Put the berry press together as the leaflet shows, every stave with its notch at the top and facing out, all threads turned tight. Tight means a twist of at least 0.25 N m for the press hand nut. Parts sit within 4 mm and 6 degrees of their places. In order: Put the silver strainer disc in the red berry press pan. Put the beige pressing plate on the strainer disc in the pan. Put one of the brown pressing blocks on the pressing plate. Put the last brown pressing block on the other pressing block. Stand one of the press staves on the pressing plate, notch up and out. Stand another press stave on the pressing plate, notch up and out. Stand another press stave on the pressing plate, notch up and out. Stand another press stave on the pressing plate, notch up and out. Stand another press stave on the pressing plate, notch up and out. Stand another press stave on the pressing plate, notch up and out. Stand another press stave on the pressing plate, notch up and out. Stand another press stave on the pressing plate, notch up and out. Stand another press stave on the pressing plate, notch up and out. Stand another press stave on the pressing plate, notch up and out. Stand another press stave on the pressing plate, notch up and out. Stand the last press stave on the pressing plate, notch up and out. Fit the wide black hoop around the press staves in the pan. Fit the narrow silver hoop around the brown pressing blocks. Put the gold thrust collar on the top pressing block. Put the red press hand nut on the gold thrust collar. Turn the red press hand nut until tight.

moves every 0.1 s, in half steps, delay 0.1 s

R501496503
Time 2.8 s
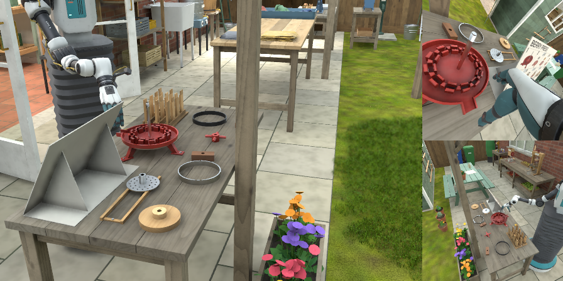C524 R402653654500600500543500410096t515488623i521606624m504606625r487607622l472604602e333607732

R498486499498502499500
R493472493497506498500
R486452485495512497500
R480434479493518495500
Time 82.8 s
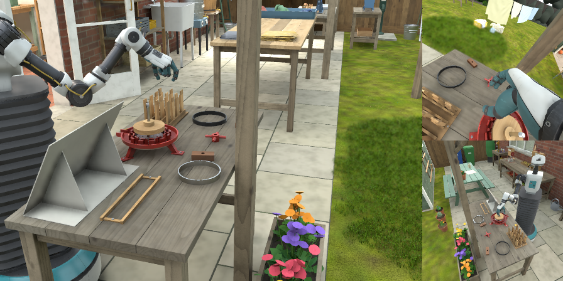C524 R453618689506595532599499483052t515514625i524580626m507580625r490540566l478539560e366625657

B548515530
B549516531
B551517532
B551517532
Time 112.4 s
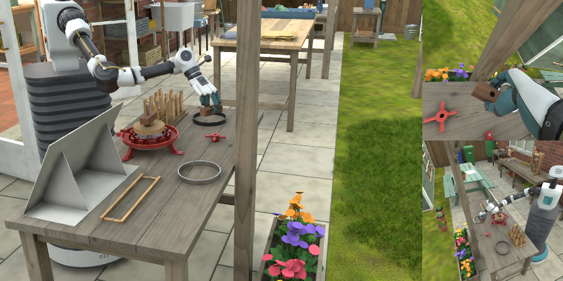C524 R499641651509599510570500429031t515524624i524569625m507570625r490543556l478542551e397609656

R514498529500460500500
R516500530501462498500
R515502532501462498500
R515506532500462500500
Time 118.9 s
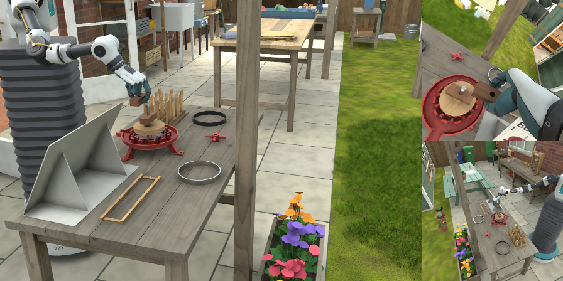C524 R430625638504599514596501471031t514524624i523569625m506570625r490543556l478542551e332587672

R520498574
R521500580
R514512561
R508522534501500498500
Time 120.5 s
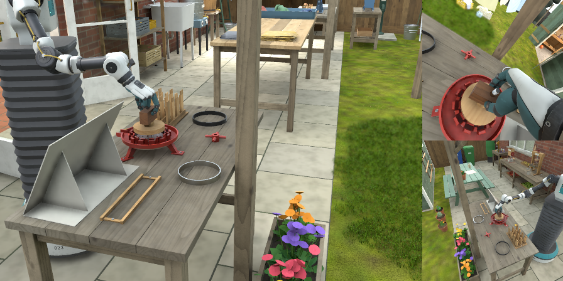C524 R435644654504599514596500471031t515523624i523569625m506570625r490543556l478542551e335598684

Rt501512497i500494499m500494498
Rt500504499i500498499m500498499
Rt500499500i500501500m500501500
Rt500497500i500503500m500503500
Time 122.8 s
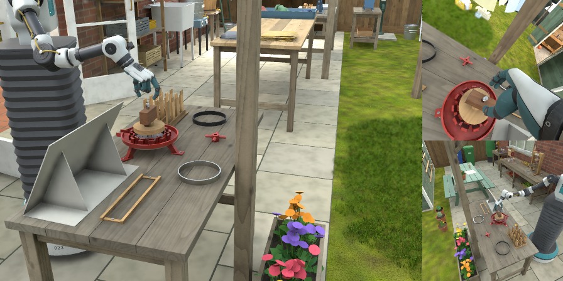C524 R435626654504599514595501470053t515513624i524580625m506580625r490540566l479539560e335593679

hold
hold
R498502528498500499500t500512500i500488500m500488500
R497510554497500501500
R497520585494500501500t500512500i500488500m500488500
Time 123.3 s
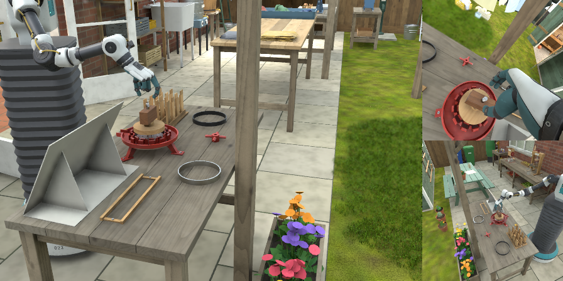C524 R435626655504599513595500470049t515514624i524578625m506579625r490540566l479539560e335594680

R499524601494500501500t500509500m500495500
R500530614494498501500t500503500i500495500m500495500
R498530615493498503500t500504500i500497500
R500528614493500503500t501504499i500497499m500497499r500500499
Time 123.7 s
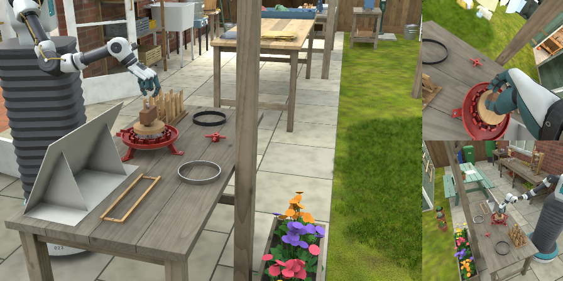C524 R435633678503600509596500471023t515528625i524565625m506566625r490540566l479539560e334607697

R498530615493500503500t501500500i500499500m501500500r500501500
R500528614493498503500t500501500m500500501r500501500
R500528614493498503500t500499500r500500501
R499528611494500501500
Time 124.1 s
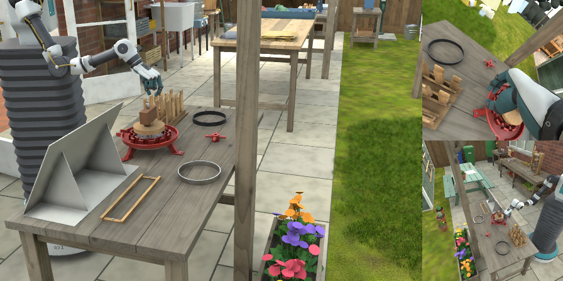C524 R435640701501600504596500471020t515529624i524564625m507565626r490541566l479539560e335613719

R500530607494500501500m500500499
R499534579494498501500
R498534549r500500499
R497522522
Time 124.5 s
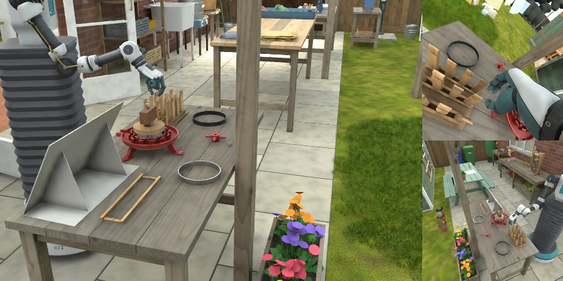C524 R435647720500600500596500472020t515529624i524564625m506564625r490540567l479539560e334615735

hold
hold
hold
R499496502
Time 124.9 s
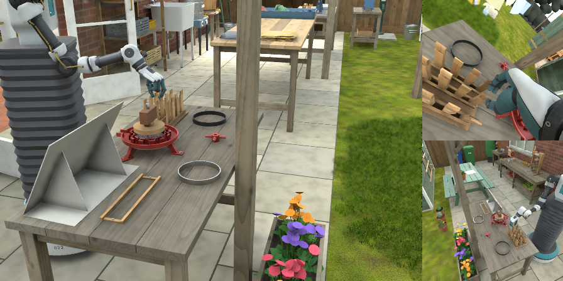C524 R435649722500600500596500472020t515529624i524564625m506565625r490540566l479539560e333615736

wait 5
R497498501
hold
hold
hold
R499510504
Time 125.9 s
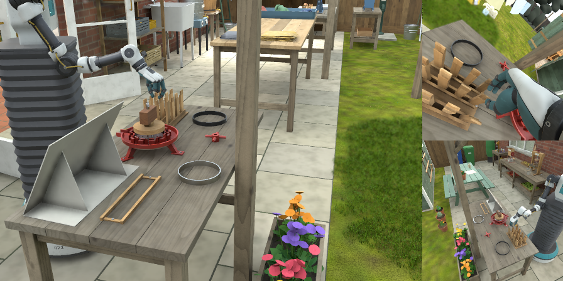C524 R435649721500600500596500472020t515529624i524564625m506565625r490540566l479539560e333615736

R498522506498502499500
R497528505
R496526502
R497514501
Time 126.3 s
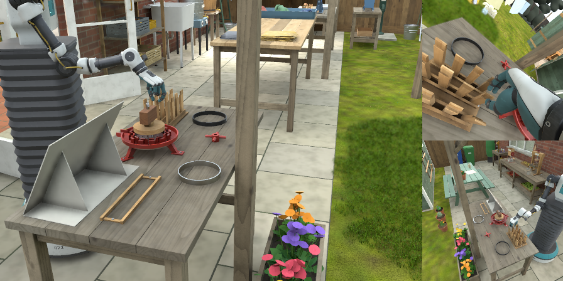C524 R435655722500600500596500471020t515529624i524564625m506565625r490540566l479539560e332615736

hold
R499496502
hold
Rt500504500i500495500m500496500
hold
Rt500504500i500495500m500496500
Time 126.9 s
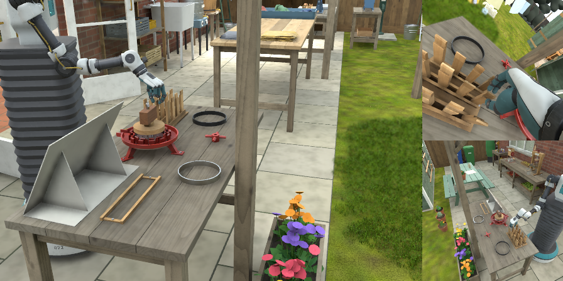C524 R435656722500600500596499471017t515531624i524562626m506563625r490540566l479539560e332615736

Rt500504500i500494500m500496500
Ri500495500m500496500
Rt500503500i500494499m500496500
Rt500504500i500494499m500496500
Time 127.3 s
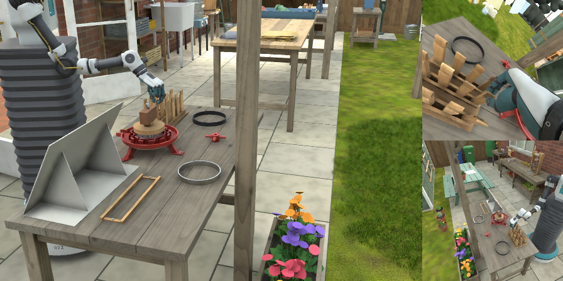C524 R435656722500600500596499471007t515535624i524555626m506558625r490540566l479539560e332615736

Ri500497500m500496500
Rt500499500i499500500m500495500
Rm500498500
Rt500506498i499496499m500499499
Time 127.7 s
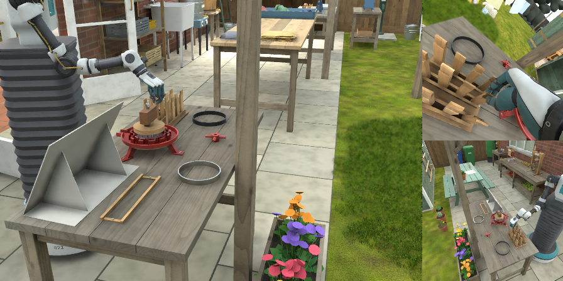C524 R435656722501600500596499471004t515535625i524553626m507554626r490540566l479539560e332615736

Rt501511497i499495499m500499499r500500497l500500497
hold
Rt500508498m499498499r500500497
Ri499495498m499497498r500500497l501500498
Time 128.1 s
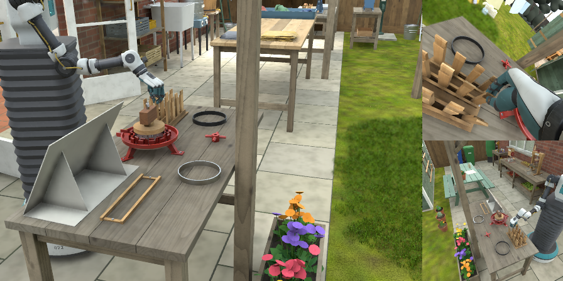C524 R435656722501600500596499471002t515536624i524553626m507555625r490540564l479540557e332615736

Rr500500497l501501498
R499494502t501508498l501501498
R499472502m500498499r500500497l500500498
R498446499
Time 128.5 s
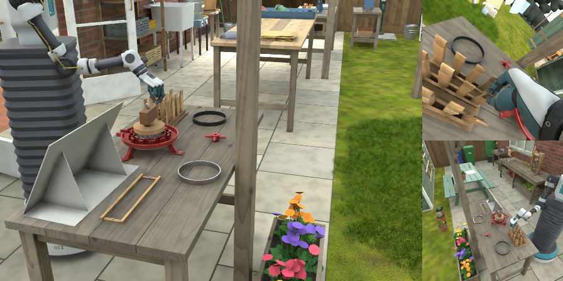C524 R435654722500600500596500471002t515536625i524553626m506554625r490540560l479540554e332615736

R493424488500496500500r500501498l500500498
R485418468500494500500
R474428439500488500500
R463446412500482500500r499501499l500501499
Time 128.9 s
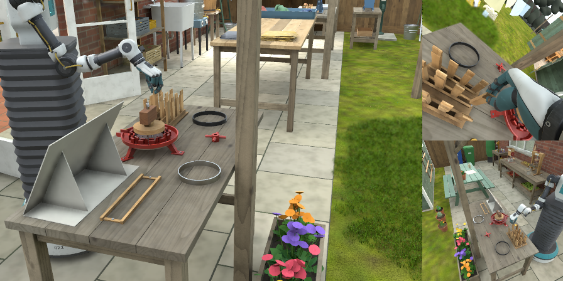C524 R433639715501600500597499475002t515536625i524553626m506555625r491541558l479540553e333615730

R458458396500478500500
R456466395500478500500
R456478397500478500500
R455486396501478498500
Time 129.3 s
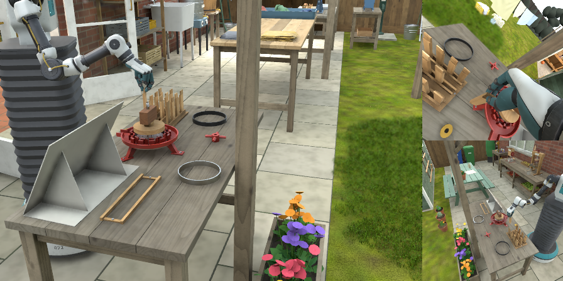C524 R424633693501600500600499491002t515536625i524553626m506555625r490542557l478541552e325612700

R456492395503478499500
R456496395503478499500
R456498395500478500500
R454496393500478500500
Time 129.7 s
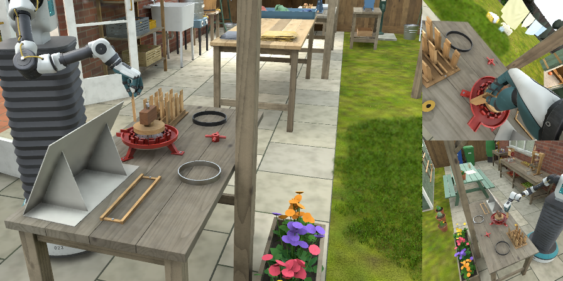C524 R415633670501600501600499507002t515536625i524553626m506555625r490542557l478541552e311595670

R455496392501478498500
R465494399501480498500
R501494428500486500500
R538496466500492500500
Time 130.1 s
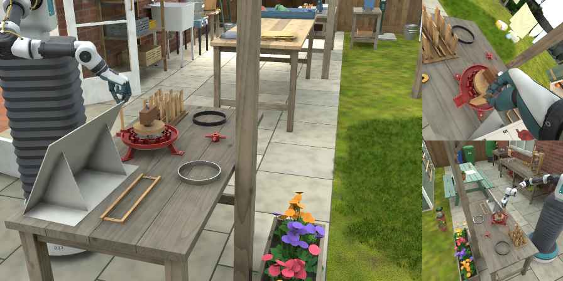C524 R408632651502600501598498520002t515536625i524553626m506555625r490542557l478541552e305575656

R552506499
R544510511500498500500
R524508511
hold
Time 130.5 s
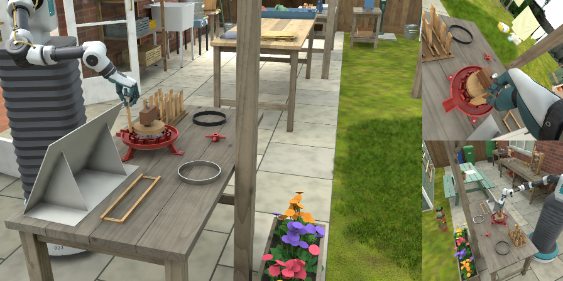C524 R418634650501600502597498523002t515537625i524553626m506555625r490542557l478541552e317586664

hold
hold
Rt502507498i499494498r500501500
hold
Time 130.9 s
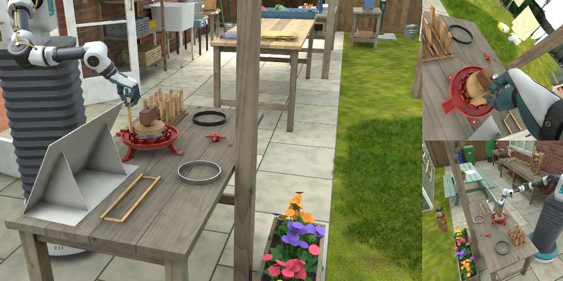C524 R418634650502600501597498523002t515536625i524553626m506555625r490542557l478541552e317586665

hold
hold
R502500504499510502500
R504504505499520502500
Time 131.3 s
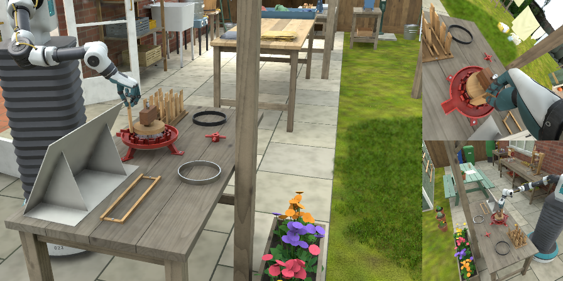C524 R418635650501600501598499521002t515536625i524552626m506555625r490542557l478541552e317587665

R501508506499516502500
R498510503
R499514502
R499520502
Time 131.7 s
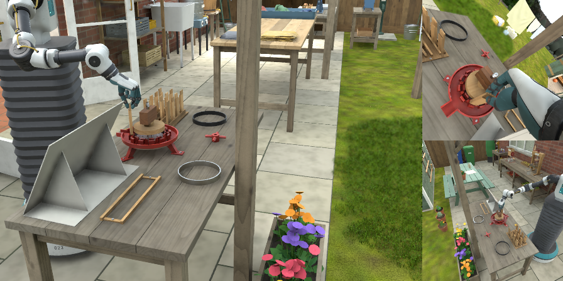C524 R418638650501600501599499514002t515536625i524552626m506555625r490542557l478541552e317590667

R499524502
R499524502
R498516503
hold
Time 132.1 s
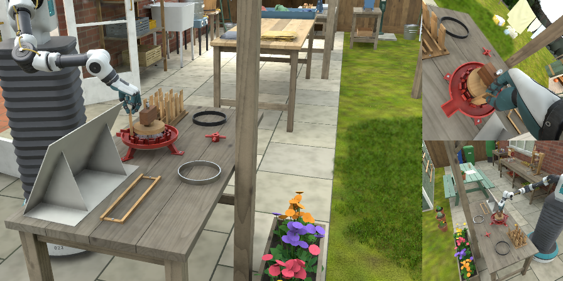C524 R419643650501600501599499514002t515536625i524552626m506555625r490542557l478541552e318592669

hold
R499498502
Rt501506498i499496498m500498499
Rt500502500i499499500m500499500
Rt500499500i500501500m500501500
Rt500497500i500503500m500504500
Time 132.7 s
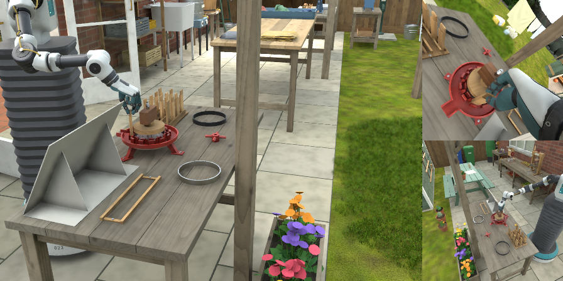C524 R418643650501600501599499514003t515535625i524553626m506555625r490542557l478541552e318592669

Rt500495500i501508501m500506500
Rt500492499i501513499m500508500r500498503l500499503
Rt500496499i500509499r500497504
Rt500499500r500498507
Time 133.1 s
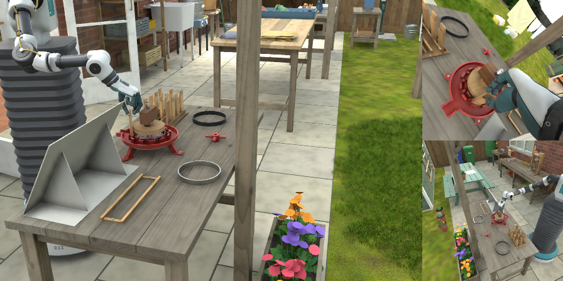C524 R418643650501600501599499514017t515530624i525562626m506562625r490541559l478541553e318592669

Ri499501500r500500505l501498503
Rl501498503
R499492502r500500502
R496474502l500500502
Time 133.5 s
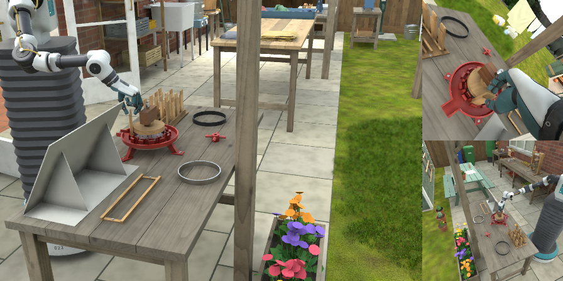C524 R418643650501600501599499514019t515530625i524564625m506564625r490540565l479538557e318592669

R495452504r500500501
R501440523500504500500
R512442547500508500500l500501501
R526470576500510500500
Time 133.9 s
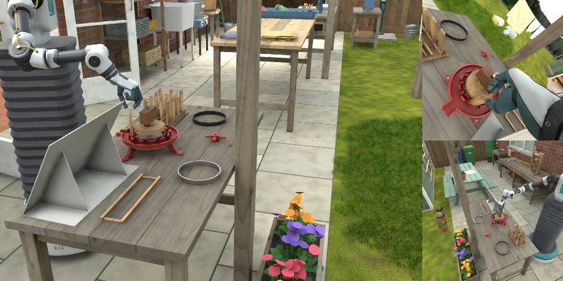C524 R419634653501600501599499512019t515530625i524564625m506564625r490540566l478539559e317589667

R539498595500512500500
R545514604500514500500
R546516607500516500500
R542518604500516500500
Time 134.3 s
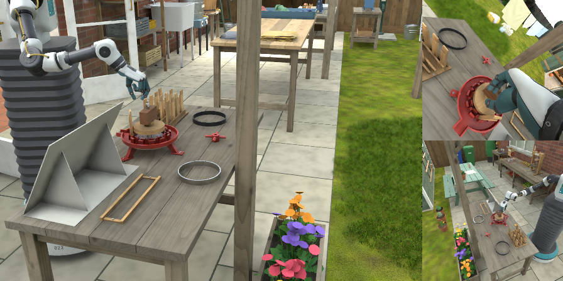C524 R426634672501600501600499502019t515530625i524564625m506564625r490540566l478539559e326603685

R542516602499514502500
R542516602499514502500
R542516602500514500500
R542516604498516499500
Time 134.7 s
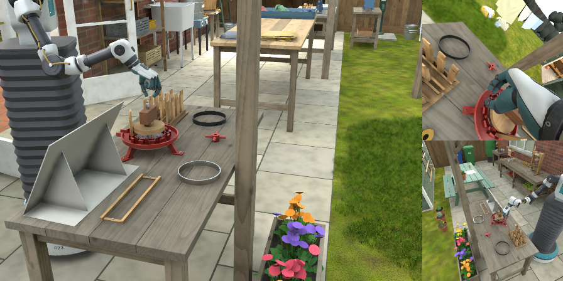C524 R436638693500600501600500491019t515530625i524564625m506564625r490540566l478539559e336610709

R542514602498516499500
R542516604500514500500
R540516600500514500500
R540516600497514501500
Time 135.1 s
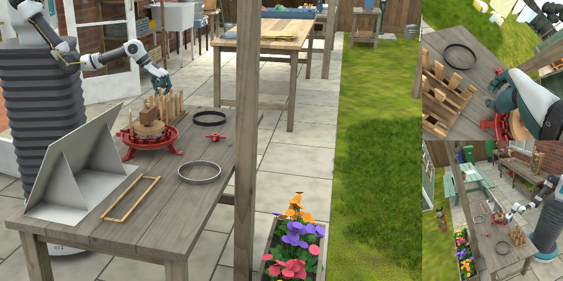C524 R445642714500600501598500481019t515530625i524564625m506564625r490540566l478539559e344609731

R539518595497514501500
R528524572500510500500
R514526543501506498500
R505518518
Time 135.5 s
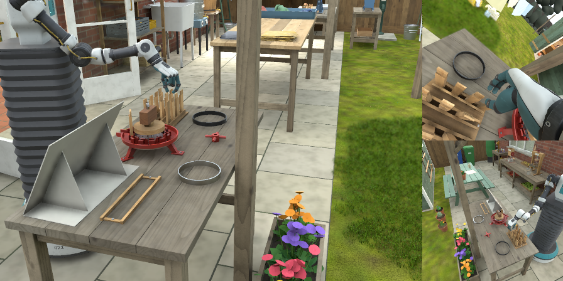C524 R452647731499600500596501472019t515530625i524564625m506564625r490540566l478539559e349604742

hold
hold
hold
hold
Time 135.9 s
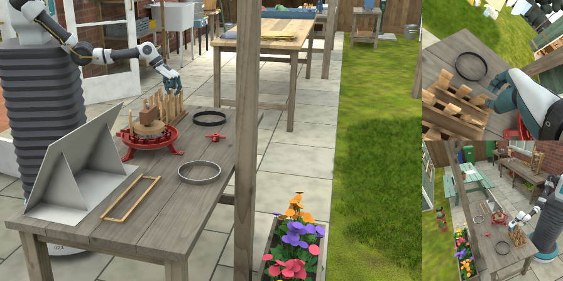C524 R453649732500600500596500472019t515530625i524564625m506564625r490540566l478539559e349604743

R499510502
R497524501497502501500
R496530499
R497524501
